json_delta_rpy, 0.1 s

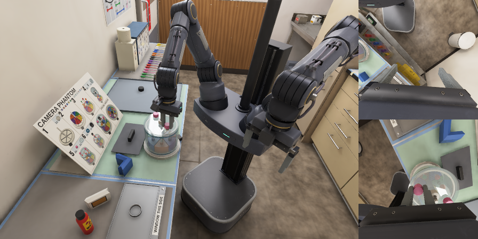R 447 -69 182, 0 0 -100, 45 -89 0, 25. L 397 324 307, 0 0 -100, 0 100 0, 110. Base. Camera 854 459 758, -52 -58 -63, -76 64 4

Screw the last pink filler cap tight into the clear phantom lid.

{"right": {"position": {"x": -0.2, "y": -0.2, "z": -3.4}, "grip": 0.00}}
